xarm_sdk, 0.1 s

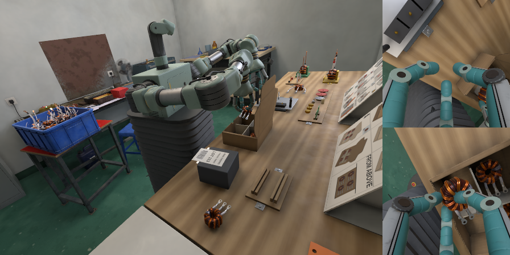R 397 94 111, -6 23 -97, 44 -87 -23, 16, tips 0 -14 146, 16 10 146, -13 8 146. L 435 289 153, 29 -21 -93, 85 -39 35, 25, tips 0 20 147, 18 -10 146, -18 -10 147. Base. Camera 650 -725 472, -52 73 -46, 85 50 -16
right.set_servo_cartesian([397.1, 94.0, 110.8, -166.6, -2.8, 26.1])
right.set_gripper_position(98)
right.move_thumb(0.0, -14.5, 145.5)
right.move_index(15.9, 10.0, 145.6)
right.move_middle(-12.8, 8.3, 146.1)
left.set_servo_cartesian([434.6, 289.4, 152.6, 159.2, 3.5, 64.3])
left.set_gripper_position(151)
left.move_thumb(0.0, 20.0, 146.5)
left.move_index(18.3, -10.2, 146.3)
left.move_middle(-18.3, -10.2, 146.5)
base.move(0.0, 0.0, 0.0)

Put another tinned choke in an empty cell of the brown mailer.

right.set_servo_cartesian([399.2, 90.9, 83.0, -167.0, -1.8, 26.2])
right.set_gripper_position(8)
right.move_thumb(2.0, -5.4, 141.2)
right.move_index(-7.0, -1.0, 131.6)
right.move_middle(6.3, 5.2, 136.1)
left.set_servo_cartesian([434.6, 289.4, 152.5, 159.2, 3.5, 64.3])
left.set_gripper_position(153)
left.move_thumb(0.0, 20.2, 146.5)
left.move_index(18.1, -10.2, 146.4)
left.move_middle(-18.2, -10.0, 146.6)
